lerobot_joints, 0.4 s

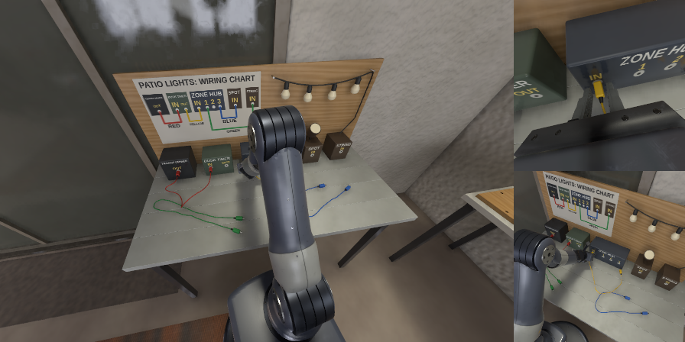R joints 3 41 97 53 -14 127, 644 -81 68, 74 -22 -63, -19 -97 12, 28. Torso joints 428. Camera 18 106 660, 67 -24 -70, -35 -94 -1
{"j1.pos": 2.6, "j2.pos": 40.9, "j3.pos": 97.2, "j4.pos": 53.5, "j5.pos": -14.1, "j6.pos": 126.6, "grip.pos": 25, "t1.pos": 427.5}

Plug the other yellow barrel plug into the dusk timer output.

{"j1.pos": 2.2, "j2.pos": 38.2, "j3.pos": 97.6, "j4.pos": 71.9, "j5.pos": -12.8, "j6.pos": 110.0, "grip.pos": 28, "t1.pos": 427.6}
